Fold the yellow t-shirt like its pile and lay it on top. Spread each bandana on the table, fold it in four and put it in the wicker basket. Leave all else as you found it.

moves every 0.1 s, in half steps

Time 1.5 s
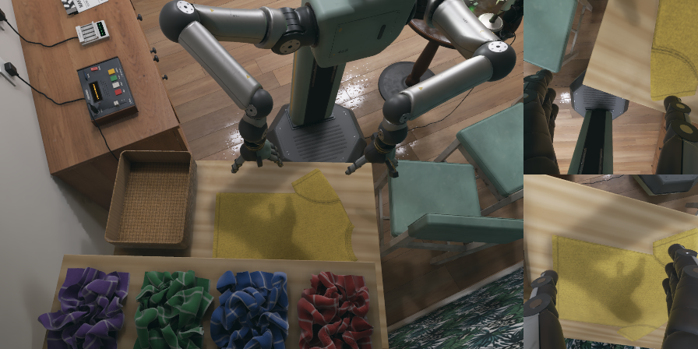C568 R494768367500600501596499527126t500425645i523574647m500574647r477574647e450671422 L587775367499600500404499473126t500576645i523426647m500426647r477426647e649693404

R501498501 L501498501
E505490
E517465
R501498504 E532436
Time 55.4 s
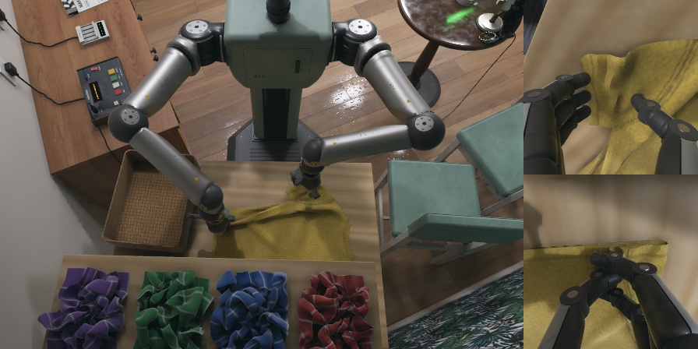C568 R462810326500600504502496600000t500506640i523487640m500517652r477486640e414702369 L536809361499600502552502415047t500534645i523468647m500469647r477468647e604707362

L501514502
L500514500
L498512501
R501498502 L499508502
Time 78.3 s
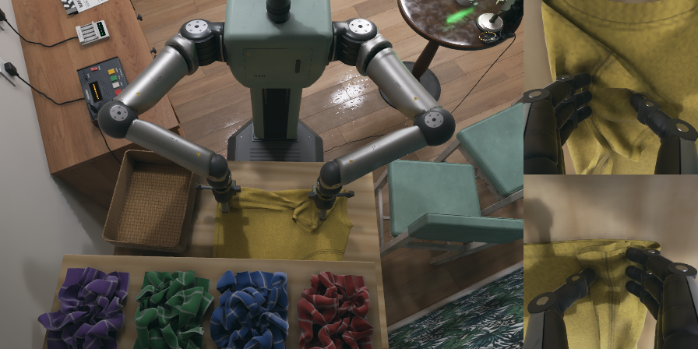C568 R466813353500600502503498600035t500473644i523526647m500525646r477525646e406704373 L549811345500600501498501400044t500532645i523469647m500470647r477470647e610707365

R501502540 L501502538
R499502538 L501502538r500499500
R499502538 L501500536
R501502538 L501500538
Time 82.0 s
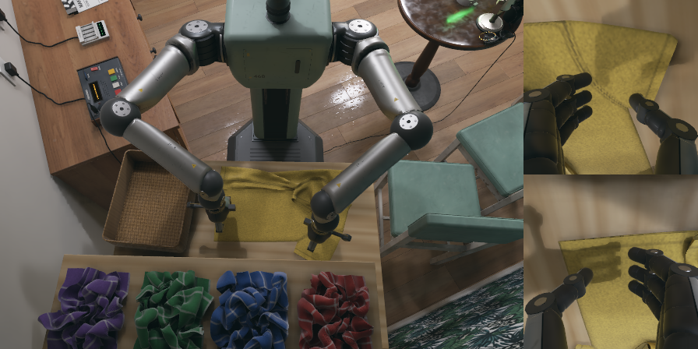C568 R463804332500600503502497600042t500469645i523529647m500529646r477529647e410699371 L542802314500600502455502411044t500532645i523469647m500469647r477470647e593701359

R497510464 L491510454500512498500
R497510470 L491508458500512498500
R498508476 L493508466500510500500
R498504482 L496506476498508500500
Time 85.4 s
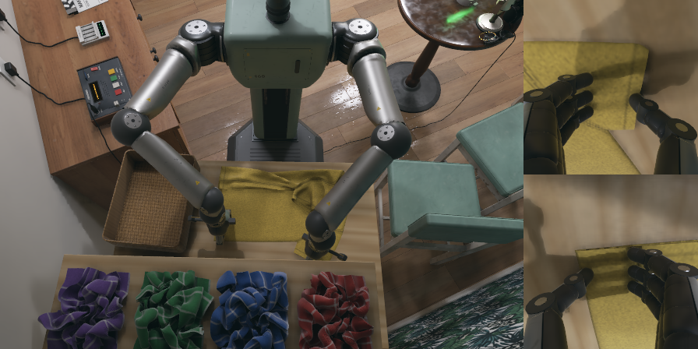C568 R463814325500600502502498600038t500471645i523527646m500527646r477527646e414705368 L541812304501600502446502416041t500531645i523472647m500472647r477473647e582708356

Ri500495500m500496500r500495500 L504504508t500495500i500505500m500505500r500505500
R500500506t500505500i500495500m500496500r500495500 L504504508i500505500m500505500r500505500
Rt500505500m500496500r500495500 L506504508t500496500i500505500m500505500r500505500
R500500504i500496500m500496500r500495500 Lt500496500i500505500m500505500r500505500
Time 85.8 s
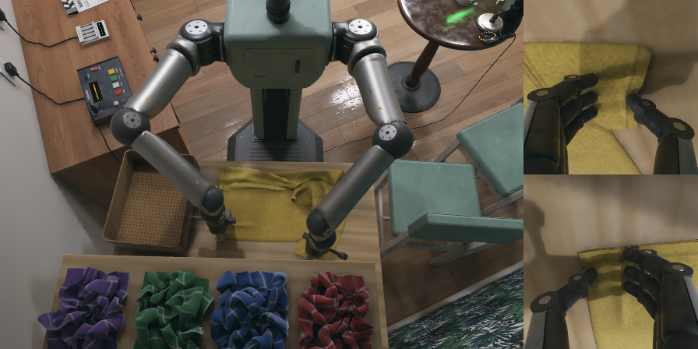C568 R463814325500600503502497600030t500475645i523522646m500523646r477522646e414705368 L541812305501600502446502416033t500528645i523477647m500477647r477477647e583708357

R500500506t500504500i500495500m500496500r500495500 L504504506t500496500i500505500m500505500r500505500
Rt500504500m500496500r500495500 L504504508t500496500i500505500m500505500r500505500
R500500504t500504500i500496500m500496500r500495500e506494498 Lt500496500i500505500m500505500r500505500
R500500506t500504500i500495500m500496500r500495500e506496498 L504504508t500496500i500505500m500505500r500505500
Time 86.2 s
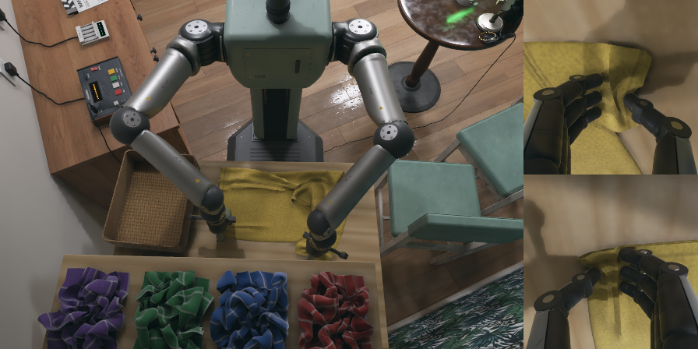C568 R463814326500600502502498600021t500480645i523517646m500518646r477516647e414704368 L542812306501600502446502416024t500524644i523483647m500483647r477483647e584707357

Rt500504500m500496500r500495500 L504504508t500496500i500505500m500505500r500505500
R500500506t500504500i500496500m500496500r500495500 Li500505500m500505500r500505500
Rt500504500i500495500m500496500r500495500 L504504506t500496501i500505500m500505500r500505500
R500500504t500504500m500496500r500495500 L504504508i500505500m500505500r500505500
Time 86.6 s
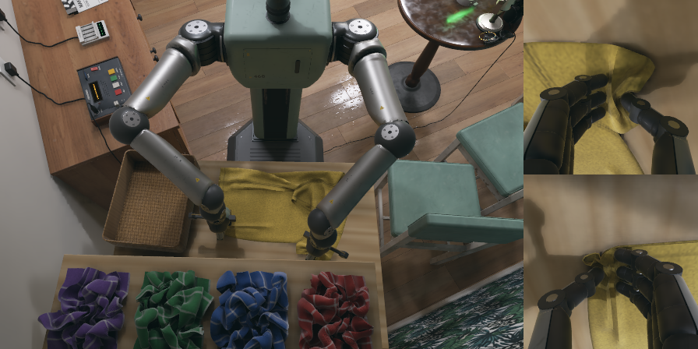C568 R463814327500600503502497600014t500483645i523513646m500514646r477512647e414704368 L542812306501600502446502416016t500521644i523487647m500487647r477488647e584707357

R500502506t500505500i500496500m500496500r500495500 Lt500496501i500505500m500505500r500505500
Ri500495500m500496501r500495500 L504504506t500495500i500505500m500505500r500505500
R500500504t500505500m500496501r500495500 L504504508t500495500i500505500m500506500r500506500
R500502506t500505500i500495500m500496500r500494500 L504504508t500495500i500505500m500506500r500506500
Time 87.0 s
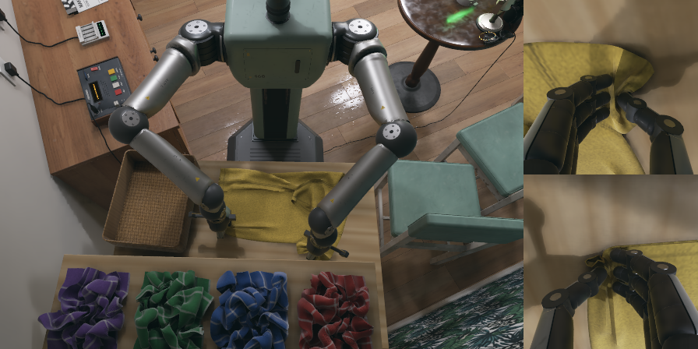C568 R463814328500600503502497600006t500487645i523508647m500510647r477507647e413704368 L543812307501600502446502416006t500516645i523493647m500493647r477494647e585707357

Rt500505500i500495500m500494500r500494500 L504504506t500495500i500506500m500506500r500506500
R500502504t500506500i500495500m500494500r500494500 Lt500495500i500506500m500506500r500505500
Rt500501499i500495500m500494500r500495499 Lt500498499i500501499m500503499r500502499
Ri500495500m500493499 Lt500494498i500503499m500506498r500504499
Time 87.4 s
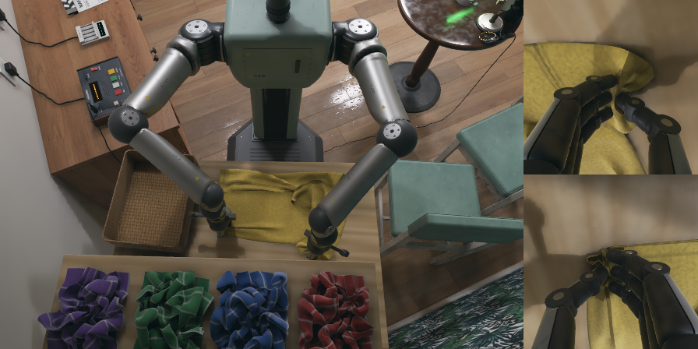C568 R463813328500600502502498600002t500488646i523504647m500507648r477503648e413704369 L543811307501600502446502416003t500516646i523498647m500495648r477498647e586707357

Rt500506497i500499499m500496498 Lt500489496i500504498m500508497r500505498
Rt500510496i500498498m500495497r500495498 Lt500488496i500505498m500509497r500506498
Rt500514495i500497498m500494497r500494498 Lm500509496
Rt500514495i500496498m500493497r500494497
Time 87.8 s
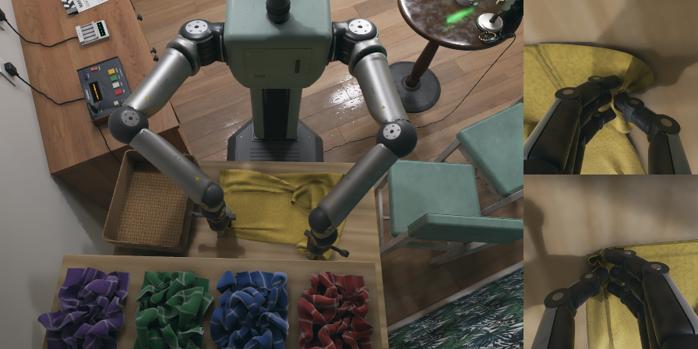C568 R463813328500600502502498600001t500488645i523502646m500507647r477501647e413704369 L543812307501600502446502416002t500514645i523501645m500495648r477502646e585707357

hold
hold
hold
Lr500501499
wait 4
R500500502 L504502506500498500500
R500498504498500500500 L504496506
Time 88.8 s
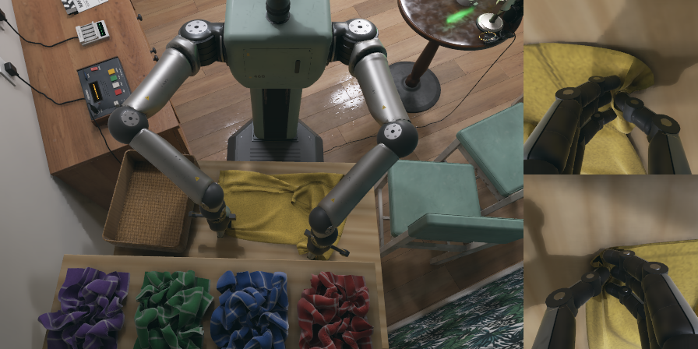C568 R463813328500600502502498600000t500490645i523500645m500508648r477499645e413704369 L543812307501600502447502415002t500514645i523502645m500494648r477503645e586707357

R500494504 L502490506498496500500
R500490504496500500500 L502484506496494500500
R500486504494500500500 L502478508496492502500
R500484506494500500500 L502474512496492502500
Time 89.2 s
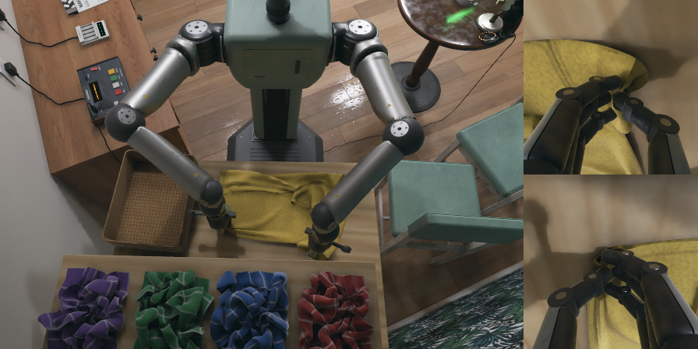C568 R463811328500600499502501600000t500493644i523499645m500509648r477497645e411703370 L543808308500600499451500413002t500514645i523502645m500494648r477503645e589705358

R500482506494500500500 L500476514494492502500
R500484506494500500500 L500476514494490502500
R500486506494500500500 L502478518494488500500
R500488506494500500500 L502482520492486500500
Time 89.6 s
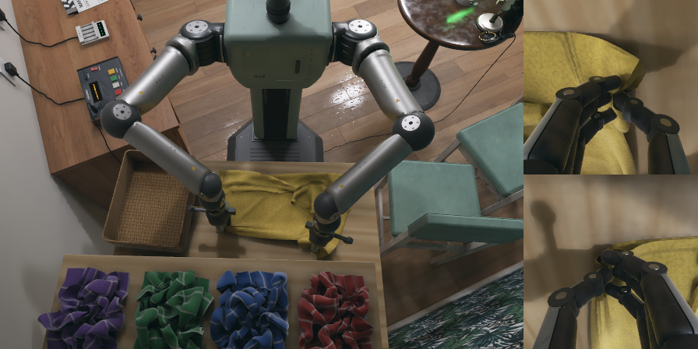C568 R463808329500600495502505600000t500493644i523499645m500509648r477497645e409701371 L544804311500600495457496410002t500514645i523502645m500494648r477503645e595702360

R500488508492500500500 L502482526492484502500e524488510
R500488512490500500500 L503480532492480504500
R502488514490500500500 L501482538492480504500
R502490514492502500500 L501486542492480502500
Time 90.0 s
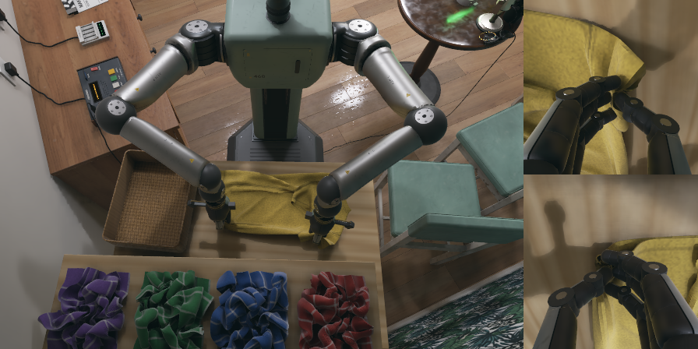C568 R463806331500599487502513599000t500493644i523499645m500509648r477497645e406700373 L544799318499599488472488405002t500514645i523502645m500494648r477503645e602700363

R500494512492500500500 L503488542490478502500
R500496512490500500500 L503492542490478502500
R500498514490500500500 L501496542490478502500
R500498514490500500500 L501500542490476502500
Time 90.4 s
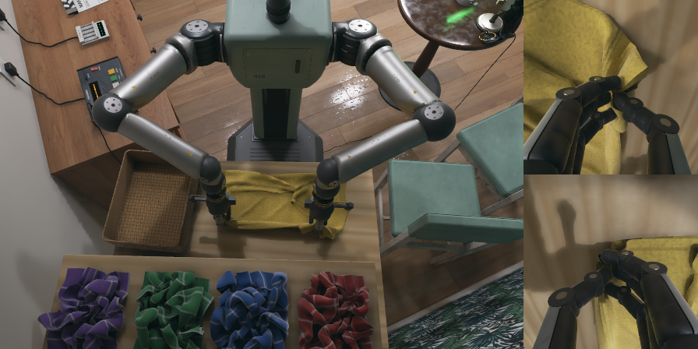C568 R463805334500598480502520598000t500494644i523499645m500509648r477497645e403700375 L544798327500598480489480403002t500513645i523502645m500494648r477503645e607699365

R500500516490500500500 L503502544490474502500
R500500516488500500500 L503502544490474502500
R500500516488500500500r500499500 L503502542490474502500
R500502514490500500500 L503502542490474502500e490496496
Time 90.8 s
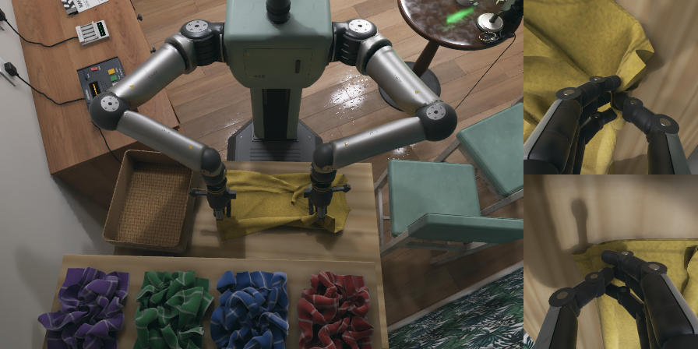C568 R463805336500596473502527596000t500495643i523499644m500508648r477496644e401700377 L545799335503596473507473404002t500513645i523502645m500493648r477503645e609700365

R500502514490500500500 L501502540490476502500t500490496e480482494
R500502514490500500500t500504499i500502501m500492497r500505501 L501504538490476500500i500501500e466474491
R500504514490500500500 L501506536490476498500e452470487
R500504512490500500500 L501508534490478496500e440476483
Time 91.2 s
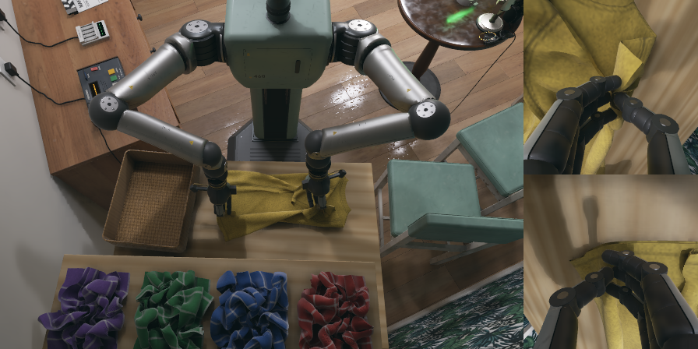C568 R463806339500594465502535594000t500495644i523500645m500508648r477499645e400701377 L545800344509594466526465410002t500513645i523503645m500493648r477503645e602695364

R500506512492500500500t500504498i500501500m500492497 L501510534492478496500e442486483
R502506512492500500500t500503498 L501510530492478496500e442488485
R502506510492500500500 L500510526494482496500e444492487
R500504508494500500500t500505498r500499500 L500508520496486498500e450492493
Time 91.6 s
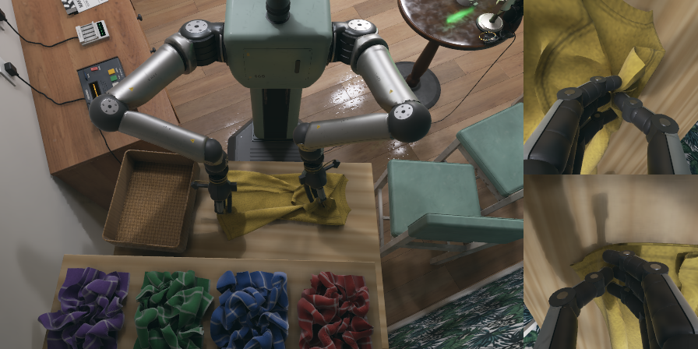C568 R463808341499591460502540591000t500495644i523500645m500508648r477501645e400703377 L545803350517591463538460417002t500513645i523503645m500493648r477503645e589692360

R500504506496500500500t500506497i500499499m500491496r500499499 L502508516496488498500
R502504504496500502500 L502504512496492498500
R502500502 L500500506498496500500
Rt500506497
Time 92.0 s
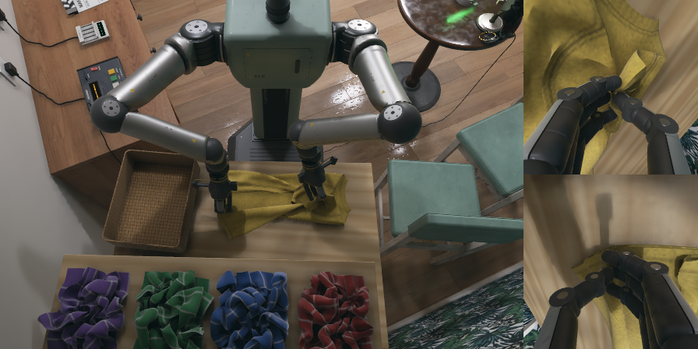C568 R463809341499591458502542591000t500495643i523499644m500508648r477499644e400704377 L545804352519591462542458420002t500513645i523503645m500493648r477503645e583692360

hold
hold
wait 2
R502492500502500500500t500504498i500502501m500493497r500502501 L502500502
R502486498506500500500t500491501i500514503m500505499r500514503
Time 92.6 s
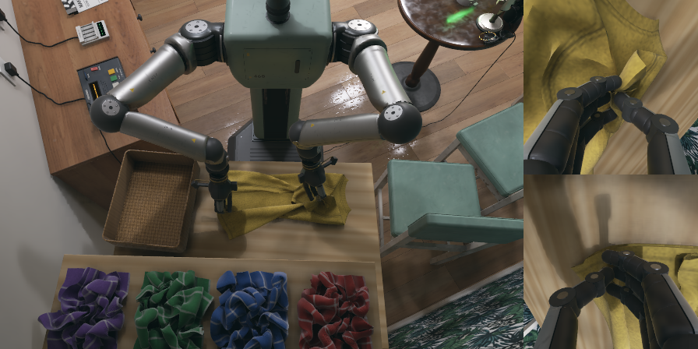C568 R463808341499591458502542591000t500496643i523500644m500508648r477500644e400703377 L545804352519591462542458420002t500513645i523503645m500493648r477503645e583692359

R502482494510500500500t500479502i500530503m500521499r500526503
R502478490514500500500t500467502i500533502m500527500r500529502
R502478486516500500500m500522499e506478500
R504480486514500500500t500481500i500515499m500514499r500517499e512480496
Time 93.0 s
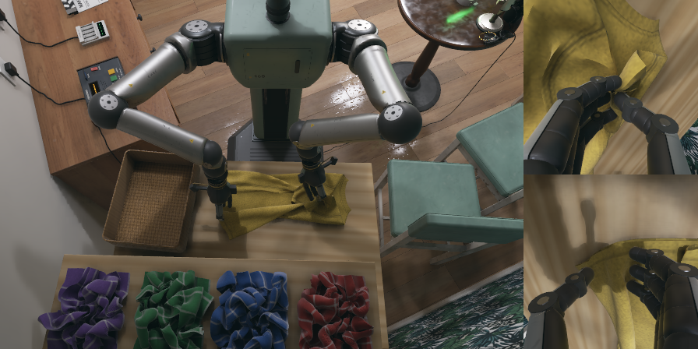C568 R463804338499595469502531595046t500468646i523532647m500532647r477528647e401699377 L545804352519591462542458420002t500513645i523503645m500493648r477503645e583692359

R504486486514500500500m500507499
R504492484516500500500
R504498482516500500500
R504498480516500500500
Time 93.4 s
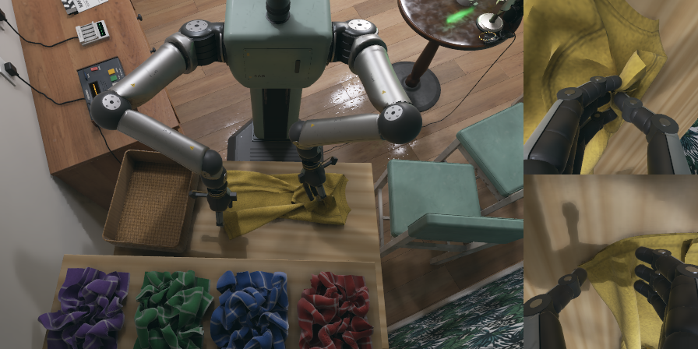C568 R464803334500598480502520598057t500462645i523537646m500537647r477536646e403698376 L545804352519591462542458420002t500513645i523503645m500493648r477503645e583692359

R504498478516500500500r500501500
R504500478514500500500
R506502478514500500500
R506504476516500500500
